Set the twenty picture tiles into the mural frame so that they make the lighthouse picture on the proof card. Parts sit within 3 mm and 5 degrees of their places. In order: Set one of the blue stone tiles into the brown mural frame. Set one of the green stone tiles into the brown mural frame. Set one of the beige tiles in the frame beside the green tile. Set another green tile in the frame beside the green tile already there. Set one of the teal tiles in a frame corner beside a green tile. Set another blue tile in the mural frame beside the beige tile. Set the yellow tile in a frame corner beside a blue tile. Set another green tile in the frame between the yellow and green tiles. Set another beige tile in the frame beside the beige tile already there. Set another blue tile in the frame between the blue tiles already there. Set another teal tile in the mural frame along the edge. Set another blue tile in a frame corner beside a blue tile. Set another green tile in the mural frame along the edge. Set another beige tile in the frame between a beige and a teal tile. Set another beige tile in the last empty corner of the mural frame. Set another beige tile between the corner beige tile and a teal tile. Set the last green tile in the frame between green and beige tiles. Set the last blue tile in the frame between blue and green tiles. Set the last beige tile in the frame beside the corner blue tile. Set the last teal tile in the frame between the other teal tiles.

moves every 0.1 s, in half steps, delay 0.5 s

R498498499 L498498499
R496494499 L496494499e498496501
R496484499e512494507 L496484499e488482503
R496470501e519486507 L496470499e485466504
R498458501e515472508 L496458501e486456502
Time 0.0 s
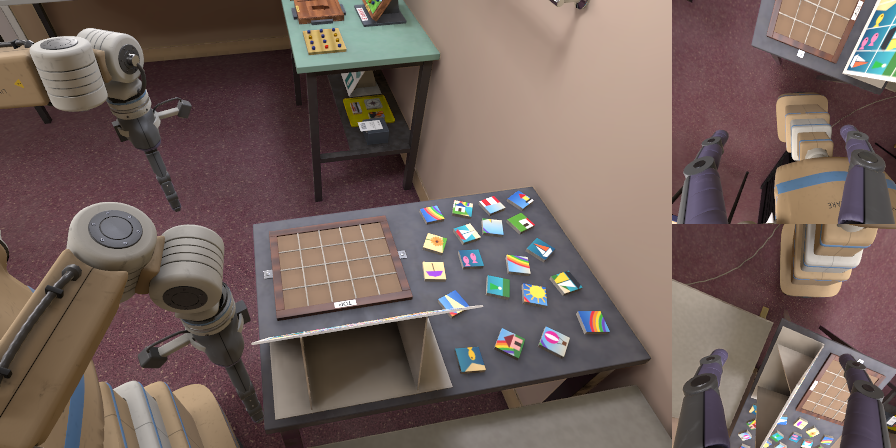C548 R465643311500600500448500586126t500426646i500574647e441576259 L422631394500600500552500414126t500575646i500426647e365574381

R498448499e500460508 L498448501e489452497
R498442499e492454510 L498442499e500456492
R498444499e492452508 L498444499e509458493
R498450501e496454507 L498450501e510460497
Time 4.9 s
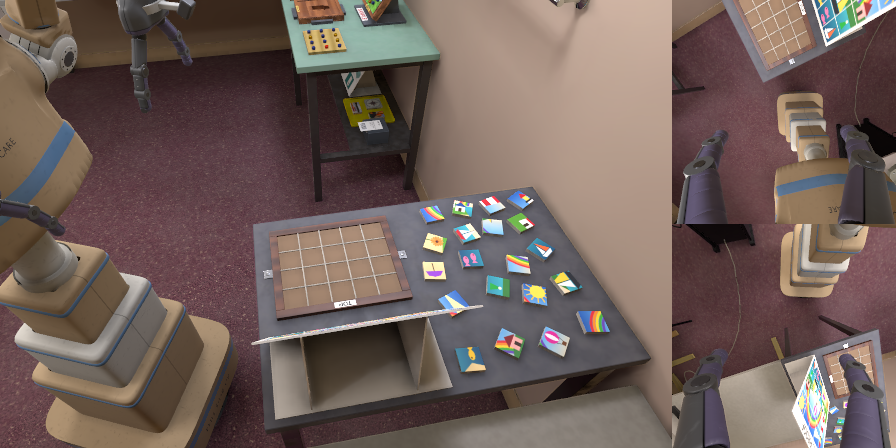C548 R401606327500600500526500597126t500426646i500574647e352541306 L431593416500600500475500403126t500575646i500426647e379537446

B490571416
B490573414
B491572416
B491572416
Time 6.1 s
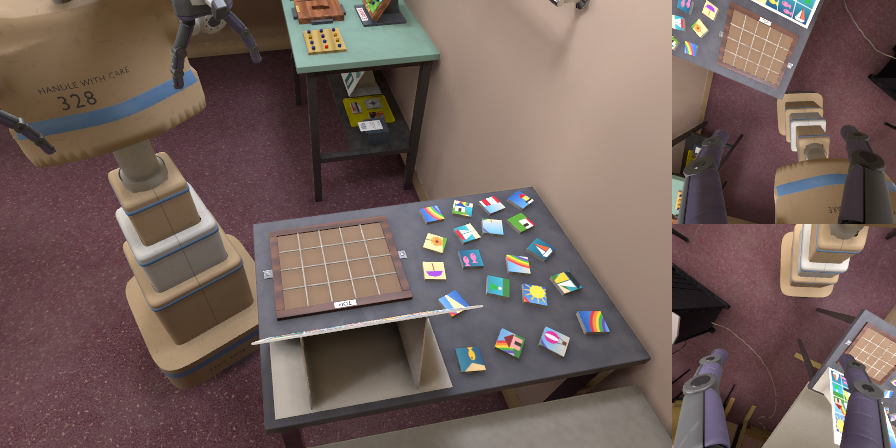C548 R369606379500600500584500554126t500426646i500574647e318541396 L451593425500600500416500446126t500575646i500426647e432537482

B491566422
B491563425
B491560429
B492560430
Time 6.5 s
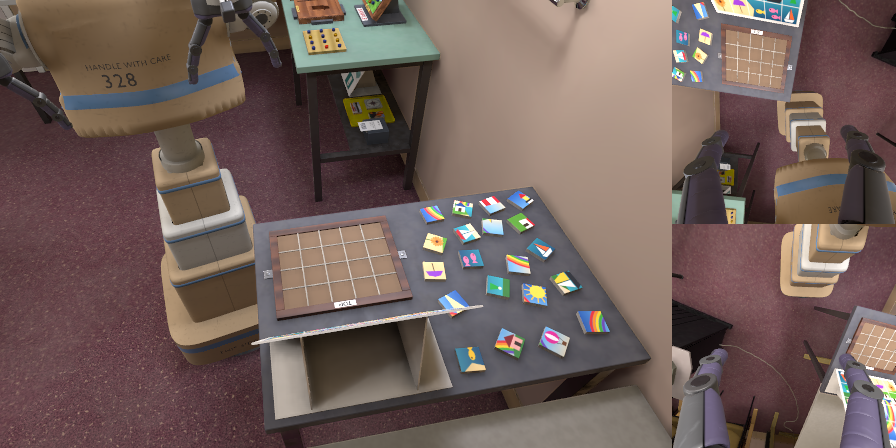C548 R368606400500600500595500532126t500426646i500574647e323541429 L459593425500600500405500467126t500575646i500426647e454537484

B492557433
B492555435
B492553437
B492550440
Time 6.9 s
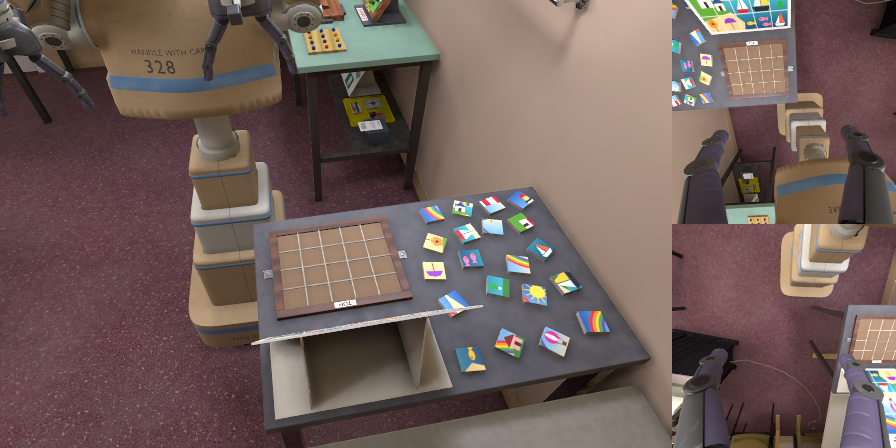C548 R371606419500600500599500510126t500426646i500574647e334541457 L465593423500600500401500489126t500575646i500426647e474537482

B492548442
B493545447
B493543450
B493540453
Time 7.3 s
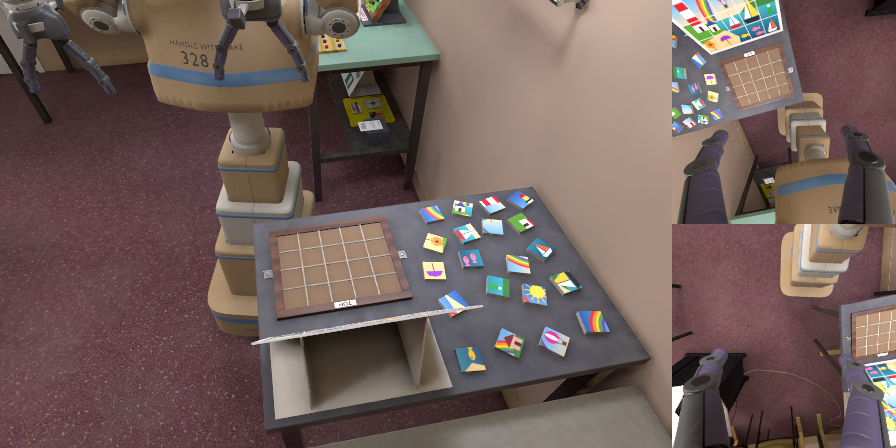C548 R378606434500600500600500491126t500426646i500574647e349541480 L470593419500600500400500509126t500575646i500426647e491537475

B494537456
B494534460
B495530465
B495527467
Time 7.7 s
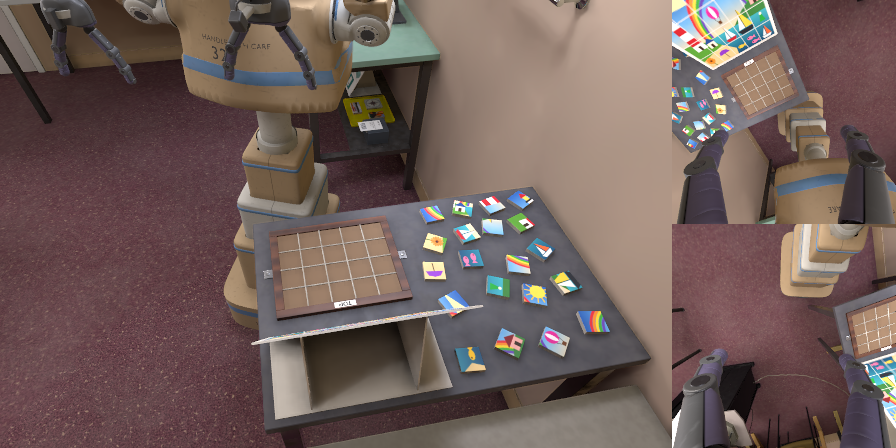C548 R385606446500600500597500475126t500426646i500574647e364541496 L474593416500600500403500525126t500575646i500426647e504537468

B496524471
B496520476
B497517480
B497514484
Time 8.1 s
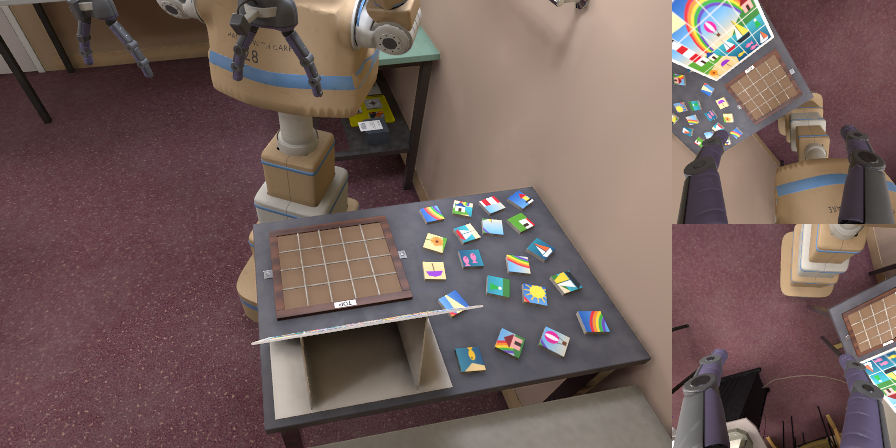C548 R392606453500600500593500463126t500426646i500574647e378541506 L477593413500600500407500537126t500575646i500426647e513537461

B498511487
B499507491
B499503496
hold
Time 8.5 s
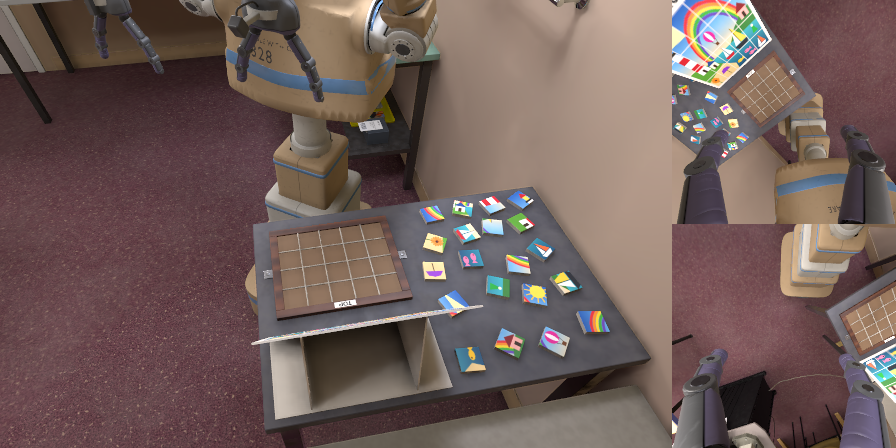C548 R397606458500600500589500455126t500426646i500574647e388541513 L478593411500600500410500545126t500575646i500426647e518537455

hold
hold
hold
L506498500500498500500t500499500i500501500
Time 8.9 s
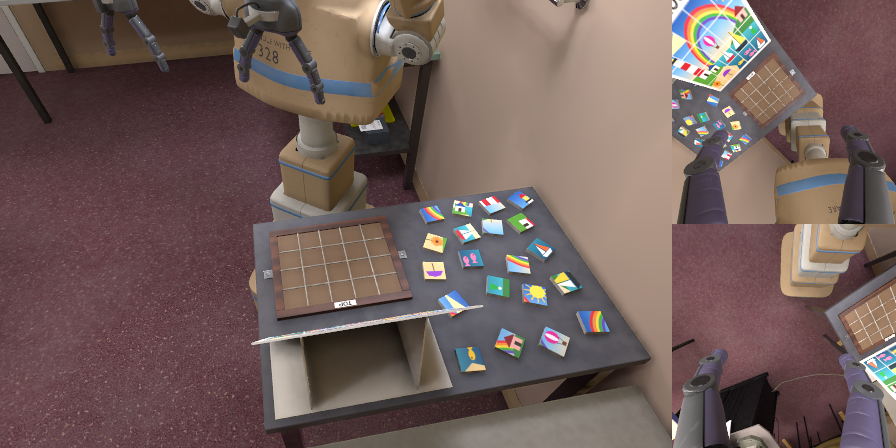C548 R399606460500600500588500452126t500426646i500574647e393541515 L479593410500600500412500548126t500575646i500426647e521537452

L514500498500490500500t500488500i500512500
L527506493500480500500
L544516486500466500500t500489500i500511500
L559526480500454500500t500493499i500510499e559498459
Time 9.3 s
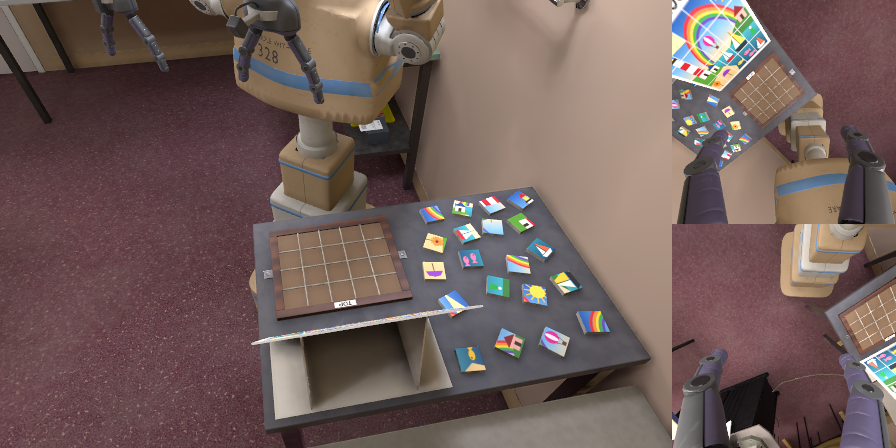C548 R399606460500600500588500452126t500426646i500574647e393540515 L478593410500600500412500548126t500575646i500426647e521537452

L574540474500444500500t500494500i500511500e579502449
L579552470500438500500t500495500i500511500e586512443
L579562470500434500500t500494500i500512500
L579568470500434500500t500493500i500511500
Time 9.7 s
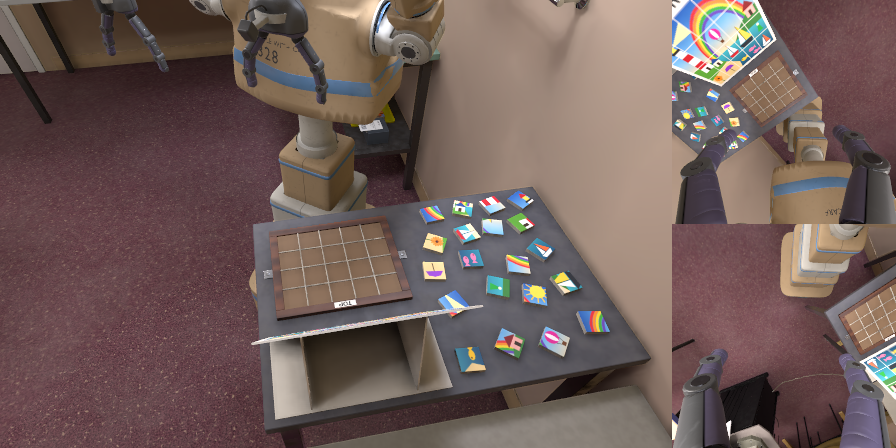C548 R399606460500600500588500452126t500426646i500574647e393540515 L482594409500600500408500538110t500564646i500437647e523537451

L579574472499436498500t500492500i500505500
L579582472499434498500t500492500i500504500
L579588472500432500500t500492500
L579594470498432501500t500501500i500506500
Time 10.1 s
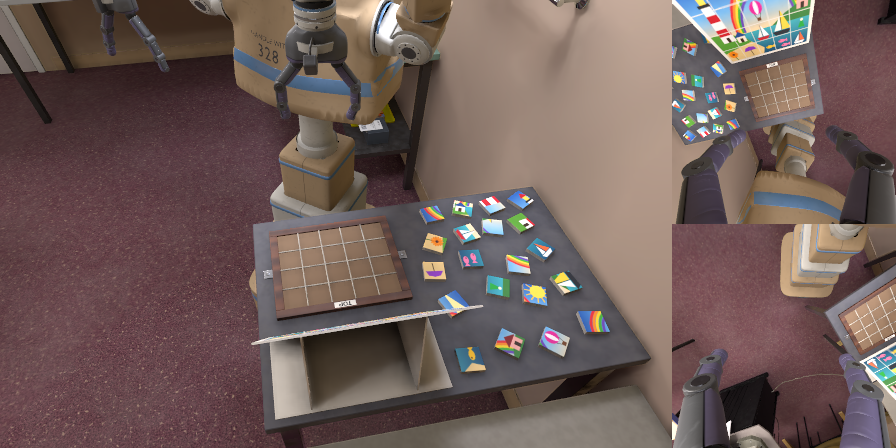C548 R399606460500600500588500452126t500426646i500574647e393541515 L497604403500600500400500497092t500557646i500449647e539537441

L577596471498436499500t500490499i500524496
L577602472499436498500t500498500i500501500
L577606472499436498500t500497500
L577612472499434498500
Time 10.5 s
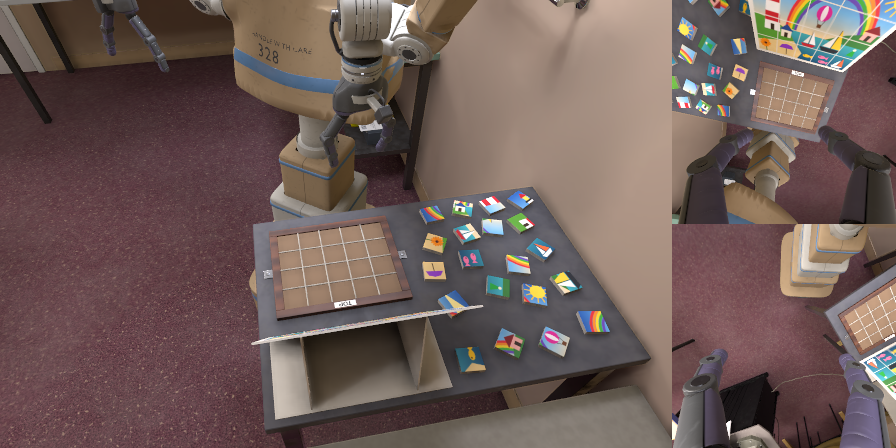C548 R399606460500600500588500452126t500426646i500574647e393540515 L513621396500600500413500451074t500547646i500456647e557546429

L577618471498434501500i500494500
L577622471498434501500e547596481
L577624471498434499500e541606484
L577624471498436499500i500499500e531598492
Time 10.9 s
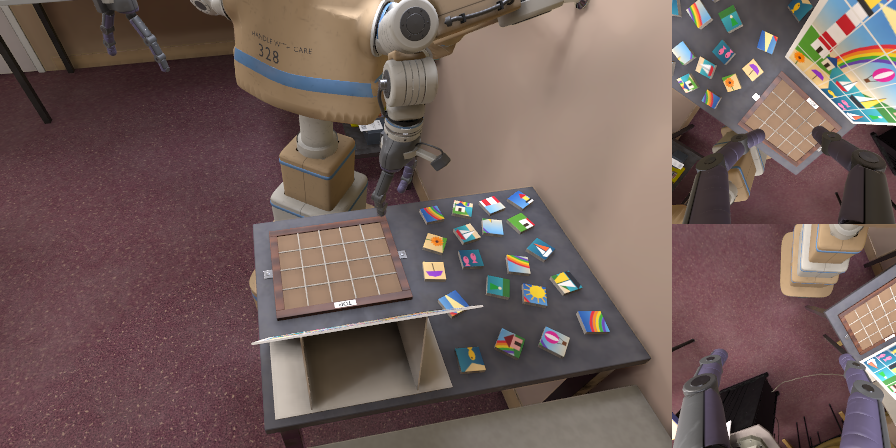C548 R399606460500600500588500452126t500426646i500574647e393540515 L530643390500600501445500416057t500541646i500468646e573560420

L573622472498438499500e519590495
L567614473498444499500e513580496
Re505500495 L554594479498454501500e505562496
L541572484496464501500
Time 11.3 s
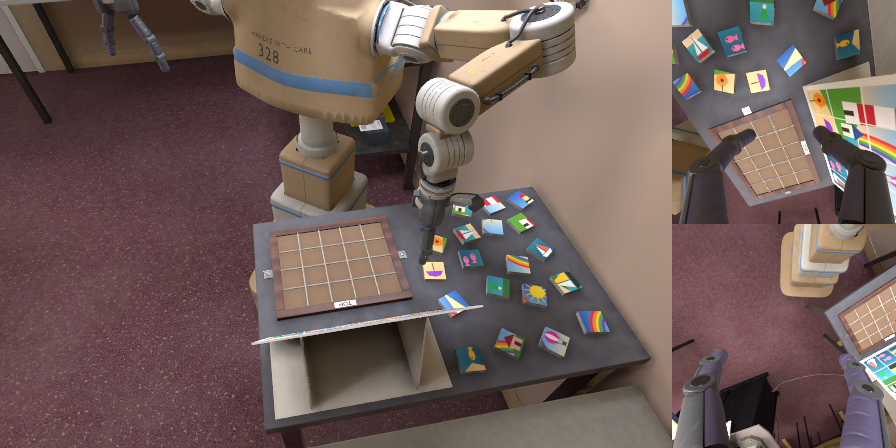C548 R399606460500600500588500452126t500426646i500574647e393540515 L547669383500600501491501400067t500542646i500459646e584578416

L526548489496476501500
L513528494498486501500
L504510499
L500500500
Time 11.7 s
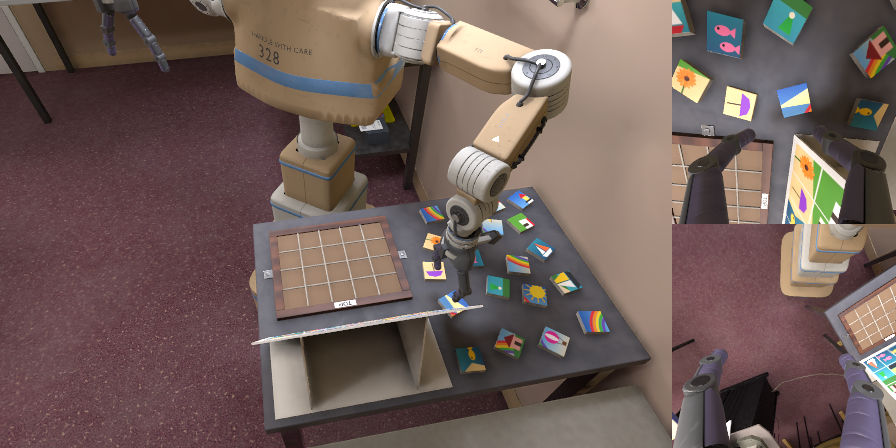C548 R399606460500600500588500452126t500426646i500574647e393541515 L562695377501600501534501406067t500542646i500458646e589597415

hold
hold
hold
hold
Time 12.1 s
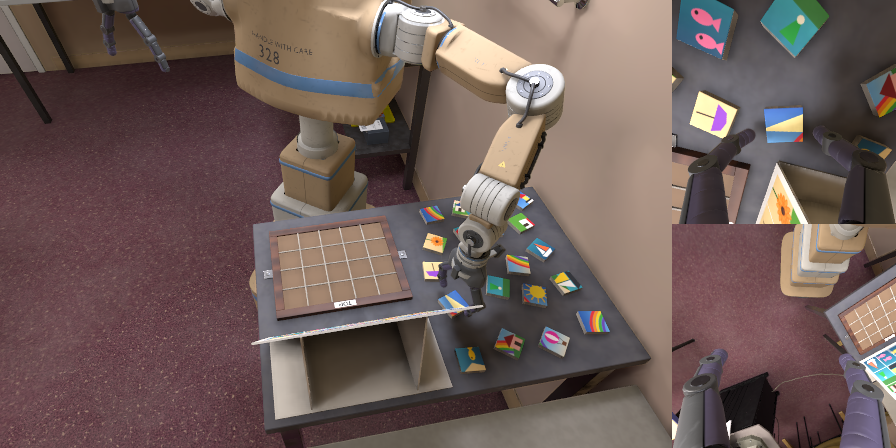C548 R399606460500600500588500452126t500426646i500574647e393541515 L567705375500600501548501412067t500542646i500458646e589604415

hold
L497492505
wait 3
L499498502t500499500i500502500
L499502504t500493499i500511499
L500506506t500498500i500502500
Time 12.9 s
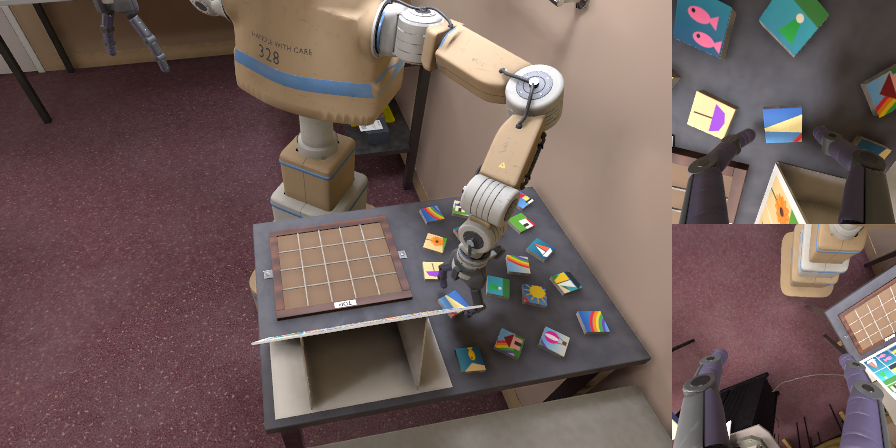C548 R399606460500600500588500452126t500426646i500574647e393541515 L567704375500600500548500412067t500542646i500458646e589604415

L500508506499498498500t500490499i500514498
L499508504t500501500i500497500
L499506502
L499506502i500493501
L499506502
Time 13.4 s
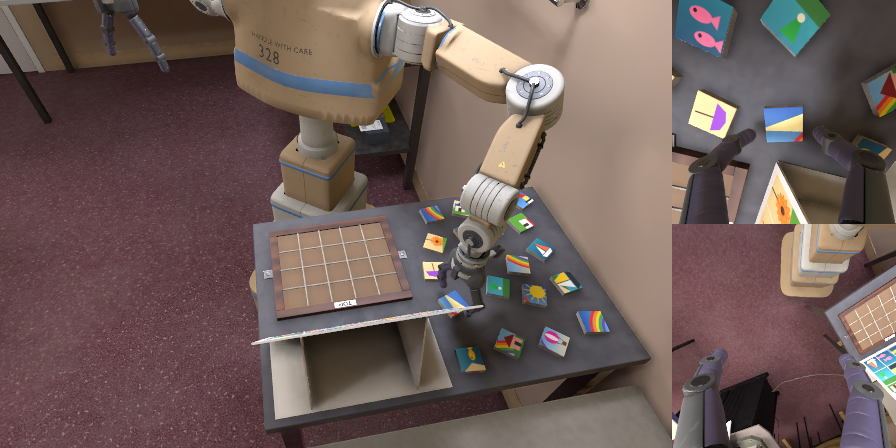C548 R399606460500600500588500452126t500426646i500574647e393541515 L567705375500600500548500412064t500541646i500461646e589604415

L499506504
L499504502
L501502502
L501502502
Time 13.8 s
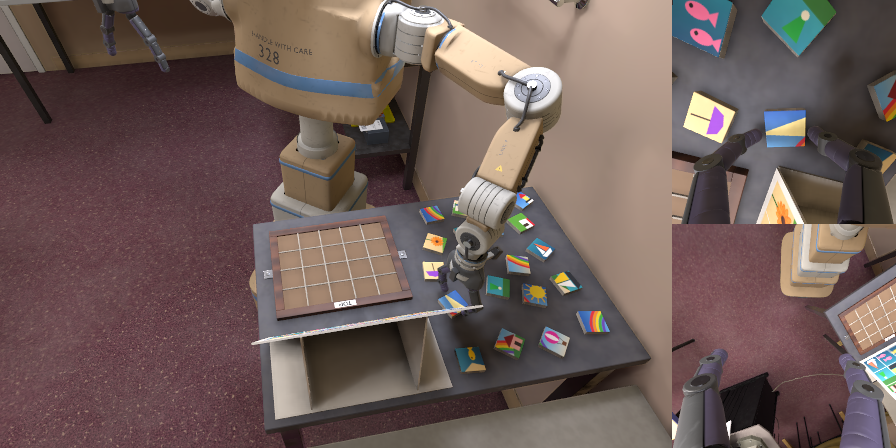C548 R399606460500600500588500452126t500426646i500574647e393541515 L567707375501600500549500413056t500537646i500465646e588605414

hold
L499500504
L499500504
L499500502
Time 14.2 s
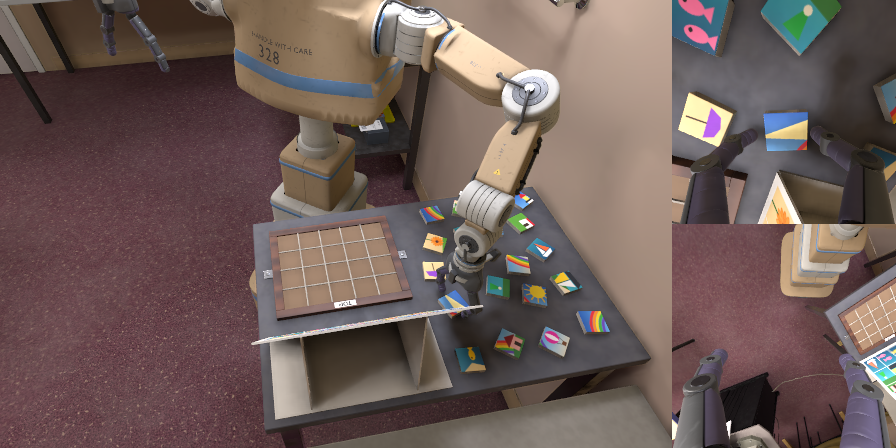C548 R399606460500600500588500452126t500426646i500574647e393541515 L567709376501600500549500413061t500539646i500462646e588606414

L499500502
L499496502
hold
hold
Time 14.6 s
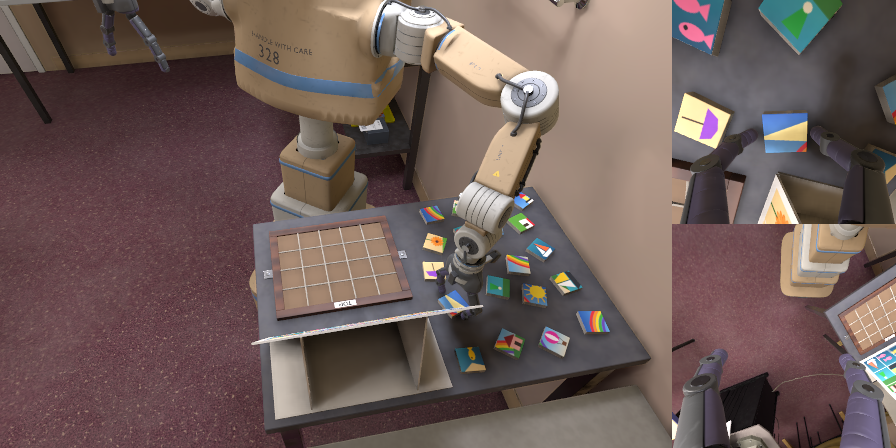C548 R399606460500600500588500452126t500426646i500574647e393541515 L567710376501600500549500413061t500539646i500462646e587606414

hold
hold
hold
L501494502t500492500i500508500
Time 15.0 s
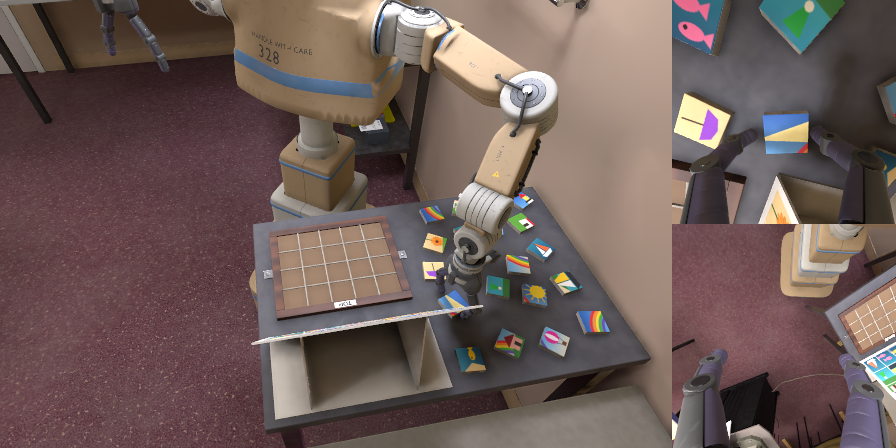C548 R399606460500600500588500452126t500426646i500574647e393541515 L567710376500600500549500413061t500539646i500461646e587606413

Lt500488500i500512500
Lt500488500i500512500
Lt500496500i500504500
Lt500498499i500506498
Lt500494498i500513497
Lt500490497i500517495
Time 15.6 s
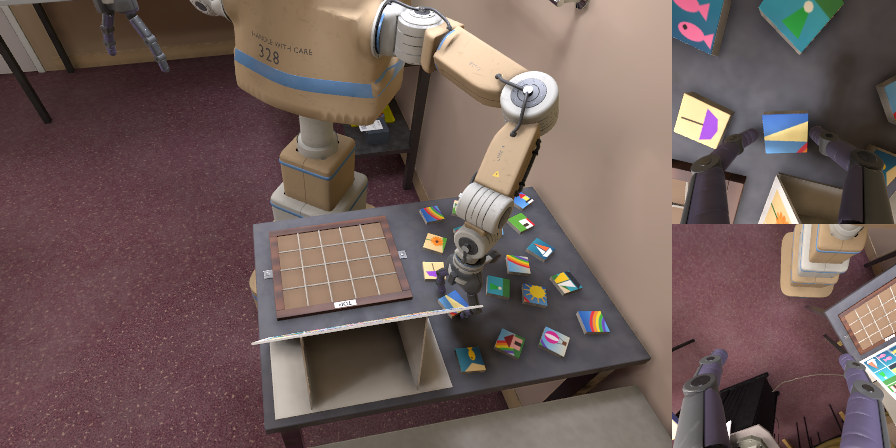C548 R399606460500600500588500452126t500426646i500574647e393541515 L567710375501600500549500413055t500536646i500464646e587606414

L499494502i500515497
L499484502t500488497i500517496
L497472505498502501500
L489464513498514501500
L477462523500528500500
L461464533502548499500
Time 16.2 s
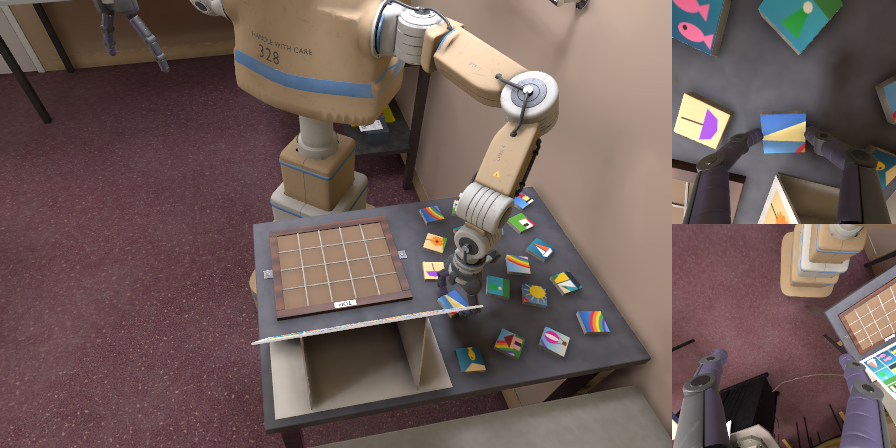C548 R399606460500600500588500452126t500426646i500574647e393541515 L567710375501600500549500413046t500531646i500469646e587606414

L445468540500566500500
L433478543501580502500
L424488542501588502500
L420496534500592500500
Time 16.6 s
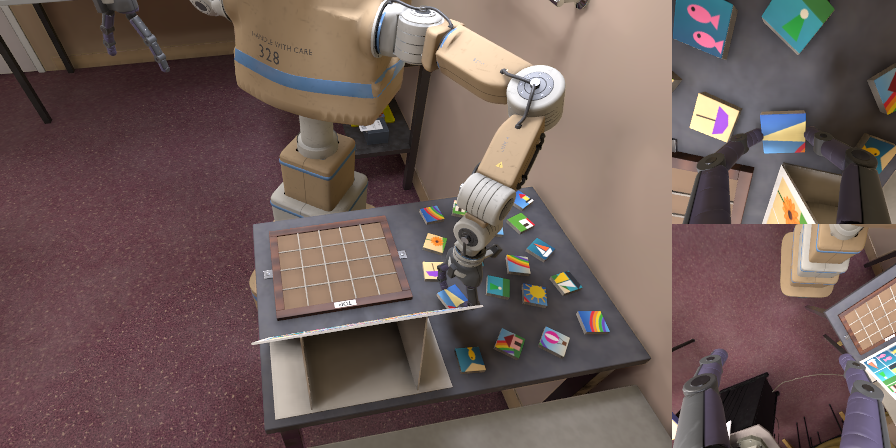C548 R399606460500600500588500452126t500426646i500574647e393541515 L566705377500600499543499410045t500531646i500469646e590604415

L419498529502592499500
L414498519502594499500
L414498511501592502500
L418502502501586502500
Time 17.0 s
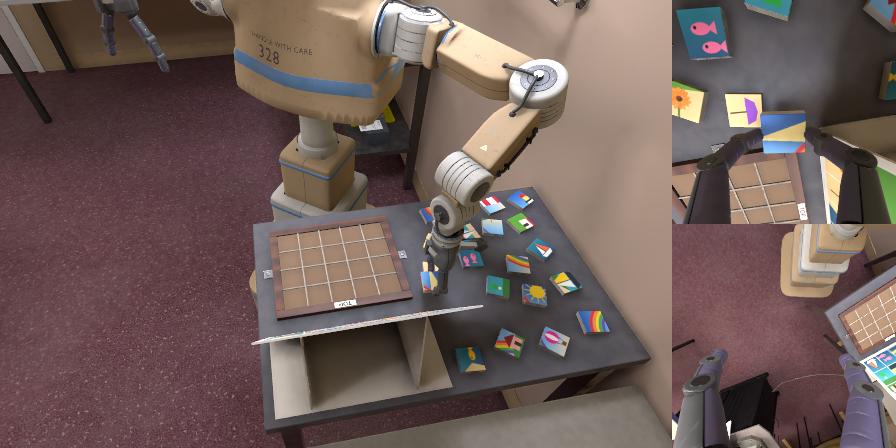C548 R399606460500600500588500452126t500426646i500574647e393541515 L554700385500600499494499400045t500531646i500469646e590602415

L424506496501578502500
L436510493500566500500
L450510493500550500500
L465508495500534500500
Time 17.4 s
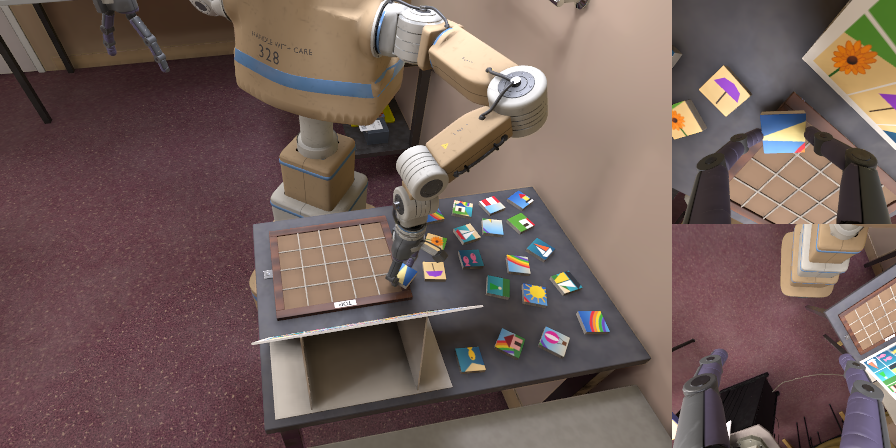C548 R399606460500600500588500452126t500426646i500574647e394541515 L536700389500600500432500427045t500531646i500469646e579601409

L481504497501520502500
hold
L498496501498502501500
hold
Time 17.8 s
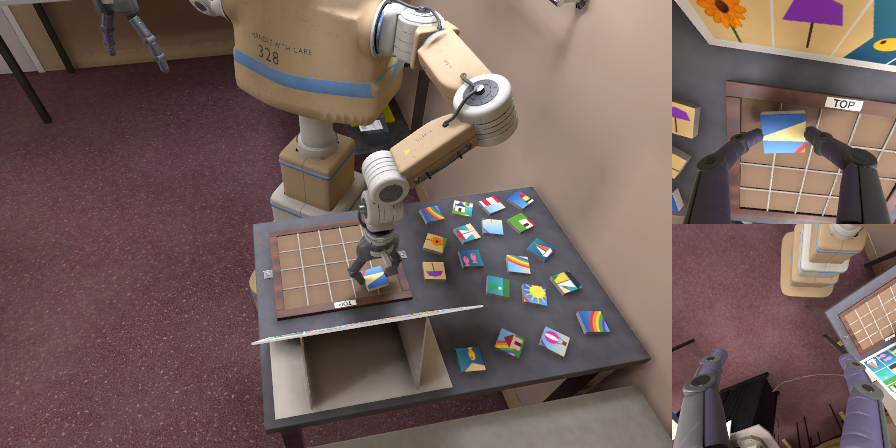C548 R399606460500600500588500452126t500426646i500574647e394541515 L521702388500600501404500471045t500531646i500469646e565601403

hold
hold
hold
L501496504
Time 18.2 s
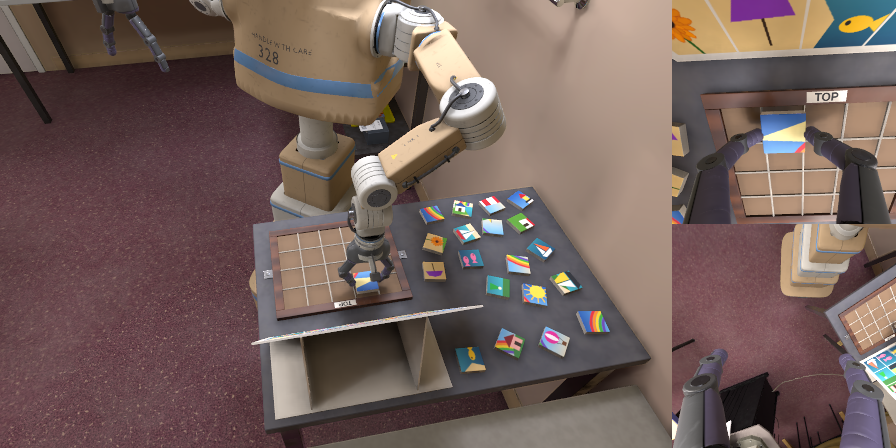C548 R399606460500600500588500452126t500426646i500574647e394541515 L518704387500600501401500484045t500531646i500469646e559602402

L503498503
hold
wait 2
L501504502500498500500
L501512502
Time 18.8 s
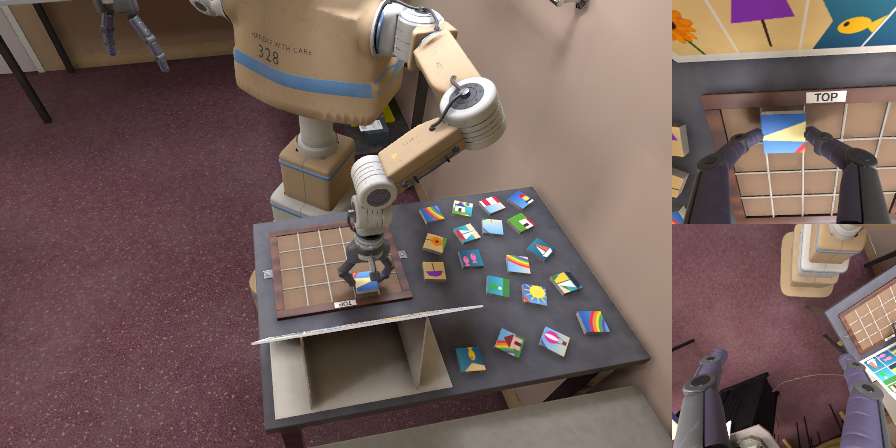C548 R399606460500600500588500452126t500426646i500574647e394541515 L517704387500600501401500484045t500531646i500469646e559602402

L499514504
L499510504
L499504502
L501500502
hold
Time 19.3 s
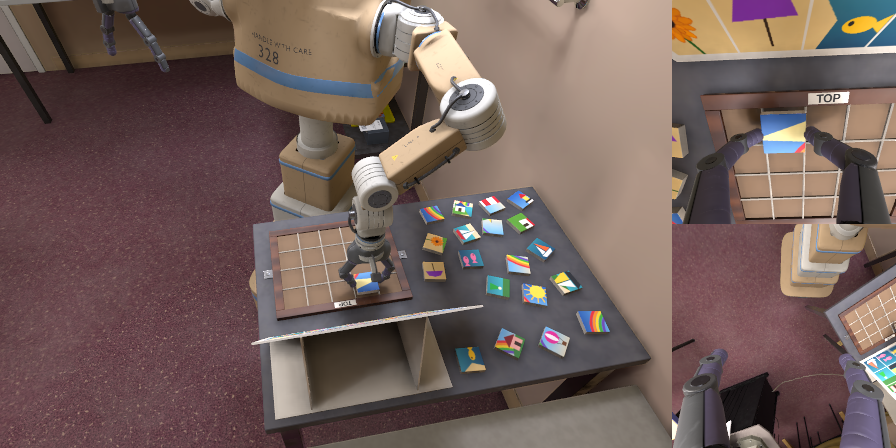C548 R399606460500600500588500452126t500426646i500574647e394541515 L518705387500600501401500483045t500531646i500469646e559603402

hold
hold
L499498502t500494499i500508499
Lt500499500i500501500
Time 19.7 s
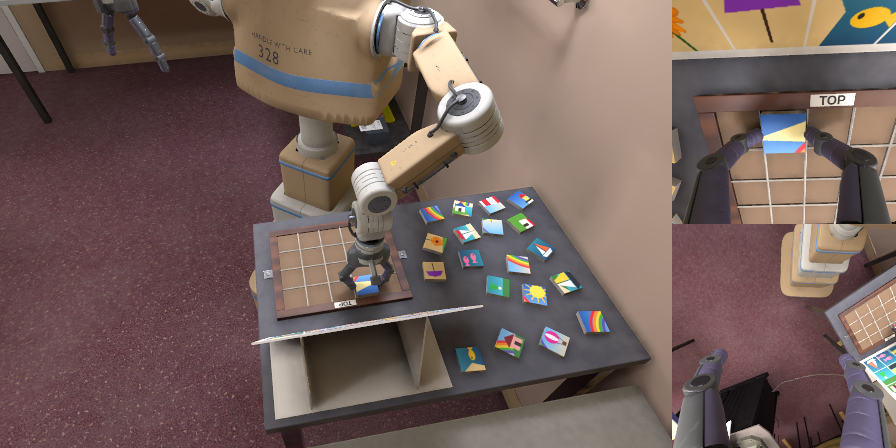C548 R399606460500600500588500452126t500426646i500574647e394541515 L518707387500600501401500483045t500531646i500469646e559604402

L501490502t500502500i500498500
L502480501500498500500t500504500i500496500
L518472503499492498500t500510500i500490500
L538470504499484498500t500510500
L569472502501472496500t500507500i500493500
L592474502503462495500
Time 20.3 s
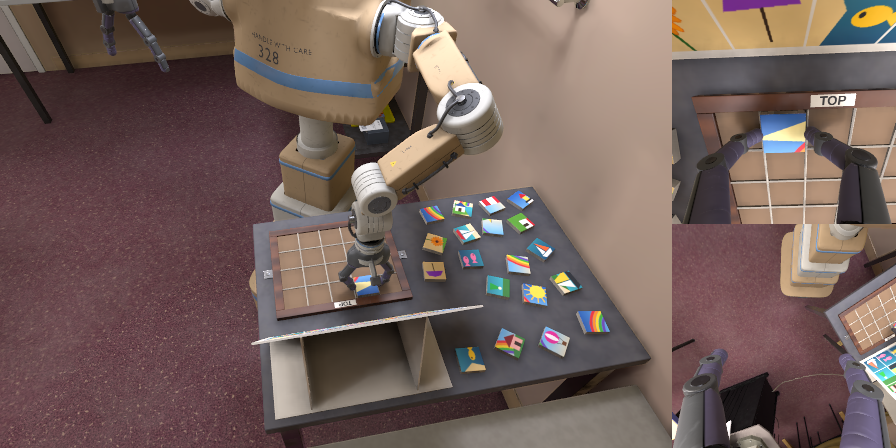C548 R399606460500600500588500452126t500426646i500574647e394541515 L518708387500600501401500483047t500531646i500468647e558605402

L611482503502454493500i500499500
L623490503500448492500
L628496504499446490500
L628496504499446490500
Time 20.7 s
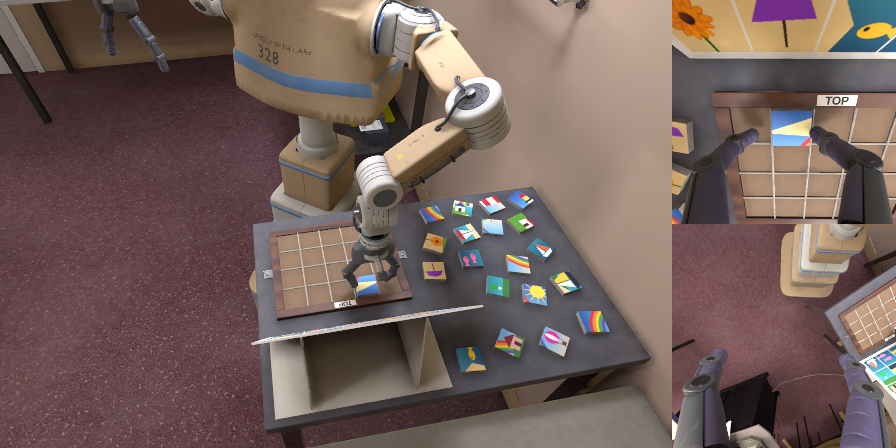C548 R399606460500600500588500452126t500426646i500574647e394541515 L522703387500600500403500477063t500540646i500461647e563602403

L627496502497446490500
L629496502497446488500
L625496503497448488500
L627496502495448489500
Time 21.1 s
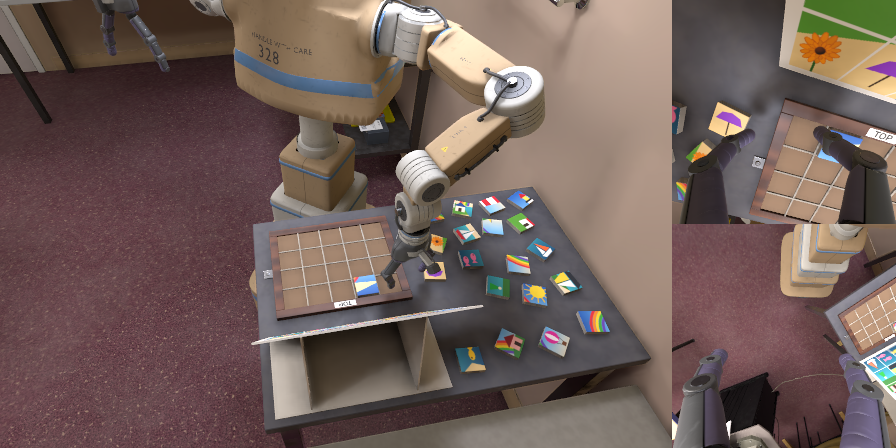C548 R399606460500600500588500452126t500426646i500574647e393541515 L544700387504600502415505447068t500542646i500458647e580601409

L627498502495448489500
L628498504494448487500
L628498504492448488500
L625500503492448488500
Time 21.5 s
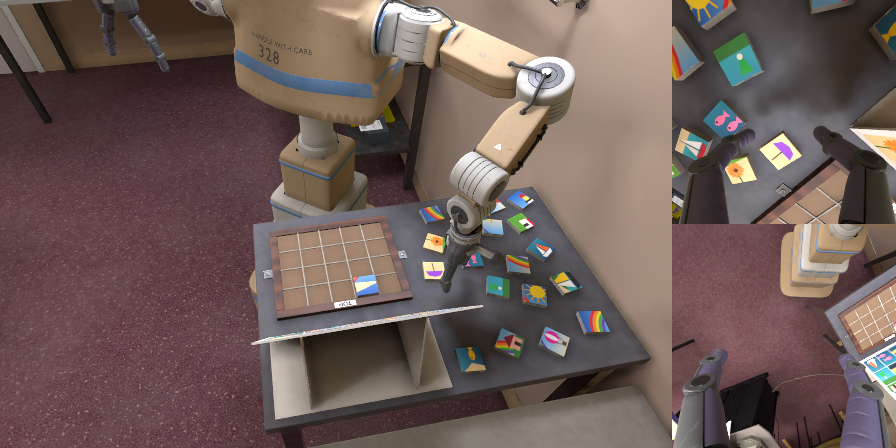C548 R399606460500600500588500452126t500426646i500574647e393541515 L572700387509599504443508418068t500542646i500458647e595603419

L619506503492450488500
L608512501491456488500
L589516500491466490500
L571518501493472491500
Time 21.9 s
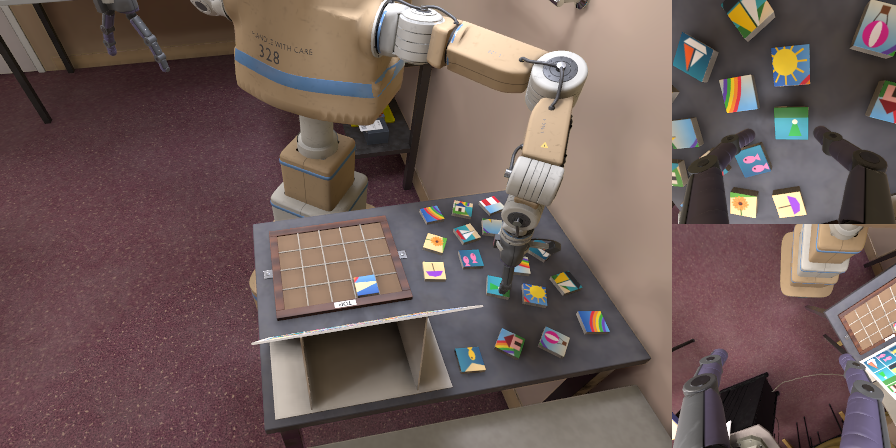C548 R399606460500600500588500452126t500426646i500574647e393541515 L599700388515599506479509403068t500542646i500458647e603605428

L544514500496482493500
L525506501497490497500
L511500501498496499500
hold
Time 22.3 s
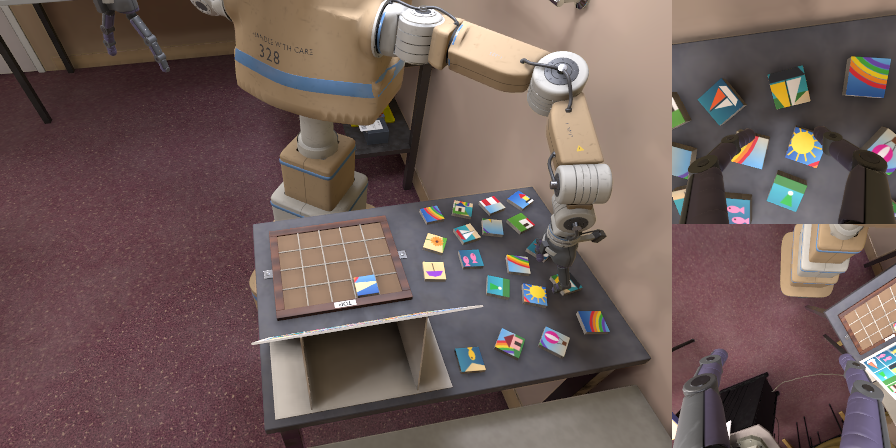C548 R399606460500600500588500452126t500426646i500574647e393541515 L625702388519598507515504401068t500542646i500458647e604606429

hold
hold
hold
L497496503
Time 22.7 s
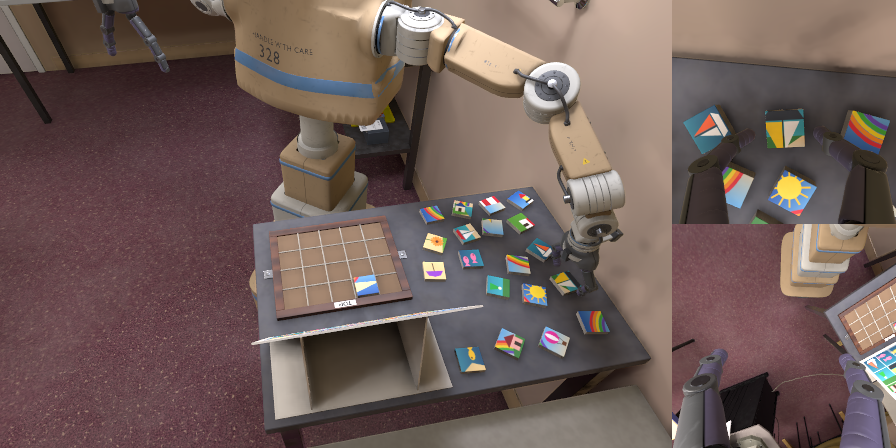C548 R399606460500600500588500452126t500426646i500574647e393541515 L636705388522597508530501405068t500542646i500458647e601609426

hold
L497496503
L497496505
hold
hold
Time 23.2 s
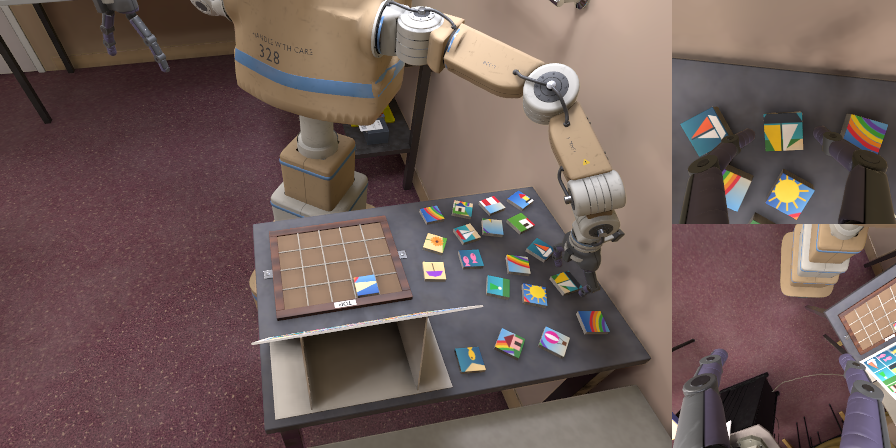C548 R399606460500600500588500452126t500426646i500574647e393541515 L637706388523597507531500405068t500542646i500458647e601609426

L497514503t500494500i500506500
L497528503t500488500i500512500
L497520503t500488500i500512500
Lt500488500i500512500
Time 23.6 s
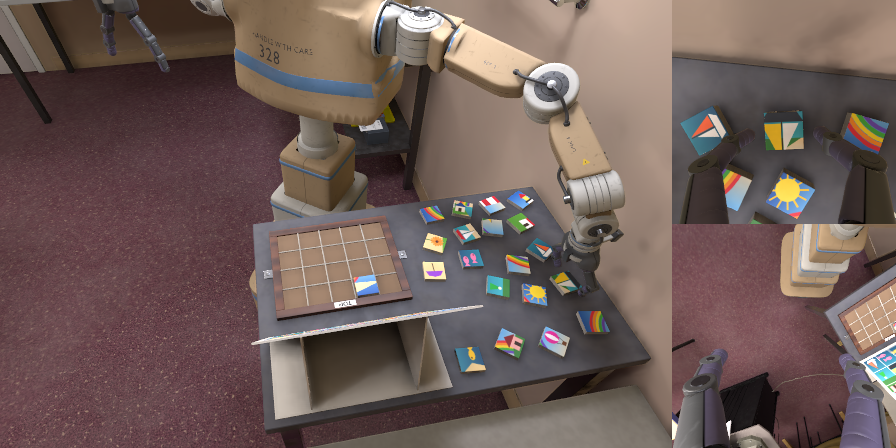C548 R399606460500600500588500452126t500426646i500574647e393541515 L636706388523597507531500405068t500542646i500458647e601609426

L499496502t500499500i500502500
Lt500496499i500508498
Lt500492498i500515496
L499494502t500489497i500517495
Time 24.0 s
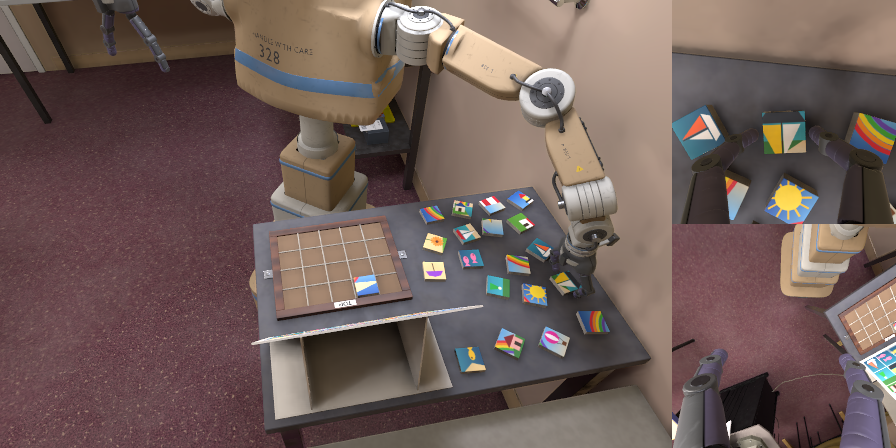C548 R399606460500600500588500452126t500426646i500574647e393541515 L636710388523597507531500405054t500535646i500465647e600610425

L499484502i500516496
L495472504500498500500t500488497i500517496
L479466508500494500500
L460462511500488500500
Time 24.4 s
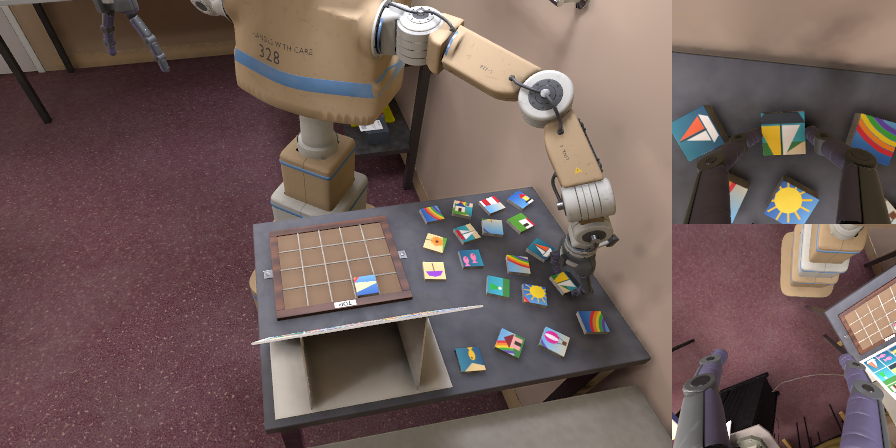C548 R399606460500600500588500452126t500426646i500574647e393541515 L636710388523597507531500405047t500532646i500468647e599611425

L429464513500480500500
L403466516500474500500
L383476518500470500500
L371488521502466499500
